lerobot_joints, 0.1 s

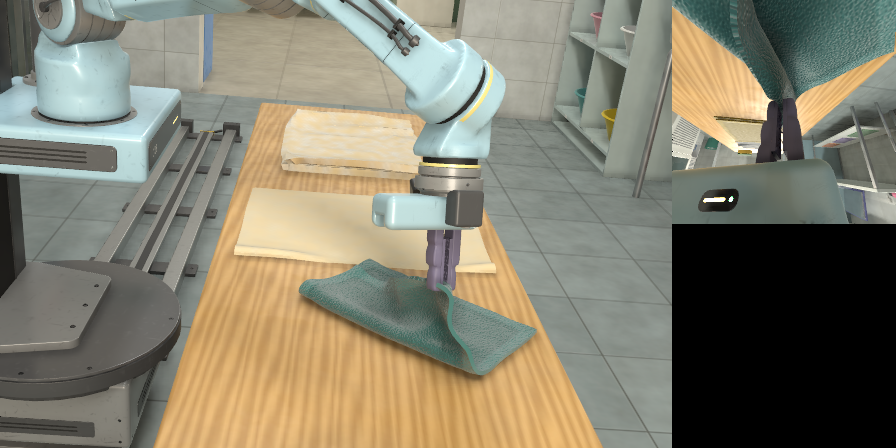R joints 36 71 -22 42 -6 66 3, 582 -541 81, 3 -29 -96, 93 36 -8, 3. Torso joints 293. Camera 433 -1265 439, 4 92 -39, 100 -1 8
{"j1.pos": 36.3, "j2.pos": 71.0, "j3.pos": -22.3, "j4.pos": 42.1, "j5.pos": -5.9, "j6.pos": 65.6, "j7.pos": 3.0, "grip.pos": 4, "t1.pos": 293.1}

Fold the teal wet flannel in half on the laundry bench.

{"j1.pos": 30.4, "j2.pos": 70.7, "j3.pos": -26.0, "j4.pos": 44.7, "j5.pos": -10.5, "j6.pos": 60.4, "j7.pos": 2.5, "grip.pos": 0, "t1.pos": 293.0}
